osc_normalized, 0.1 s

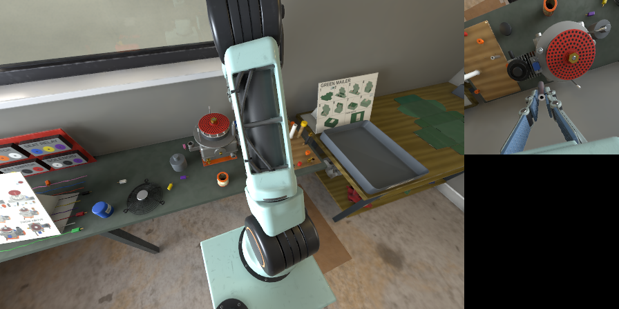R 624 -117 1095, 17 -2 -99, 9 100 0, 16. Base. Camera -10 111 1539, 57 -20 -79, -33 -94 0

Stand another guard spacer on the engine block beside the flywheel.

[0.065, 0.125, 0.049, -0.006, 0.003, 0.023, 1.00, 0.000, 0.000, 0.000]
